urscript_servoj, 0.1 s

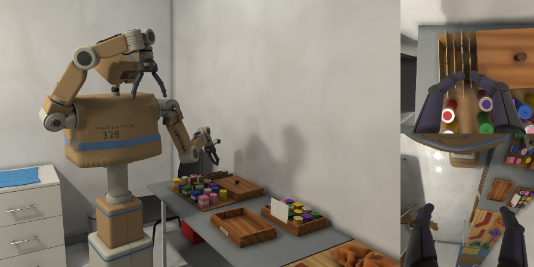R joints 160 -19 -125 51 59 105 -155, 239 57 649, 14 0 -99, 0 100 0, 126, tips 0 -74 146, 0 74 147. L joints 5 20 121 98 -4 -94 57, -103 718 151, 3 41 -91, 100 -9 0, 8, tips 0 13 146, 0 -12 147. Torso joints 620. Base. Camera 1473 -618 781, -78 59 -21, 61 80 1
servoj([2.7946, -0.3337, -2.1753, 0.8878, 1.0339, 1.8304, -2.7068]) # right
rq_move(0) # right
set_thumb([0.000, -0.074, 0.146]) # right
set_index([0.000, 0.074, 0.147]) # right
servoj([0.0948, 0.3535, 2.1151, 1.7183, -0.0771, -1.6343, 0.9876]) # left
rq_move(239) # left
set_thumb([0.000, 0.013, 0.146]) # left
set_index([0.000, -0.012, 0.147]) # left
set_torso([0.620])
set_base([0.000, 0.000, 0.0000])

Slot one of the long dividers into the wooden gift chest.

servoj([2.7944, -0.3347, -2.1744, 0.8867, 1.0324, 1.8310, -2.7072]) # right
servoj([0.0592, 0.3798, 2.1228, 1.5465, -0.0685, -1.5005, 0.9833]) # left
rq_move(240) # left
set_base([0.000, 0.000, -0.0004])
